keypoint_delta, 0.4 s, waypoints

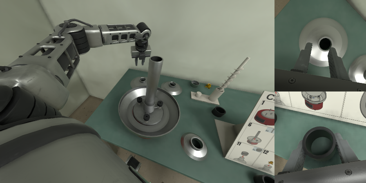R 626 472 -83, -14 64 75, 98 0 18, 53. L 15 303 573, -5 94 34, 99 -1 17, 32. Base. Head 35 45. Camera 494, 0 71 71, 100 0 0

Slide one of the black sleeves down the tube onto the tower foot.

R500488500510500502490500498 L500500500
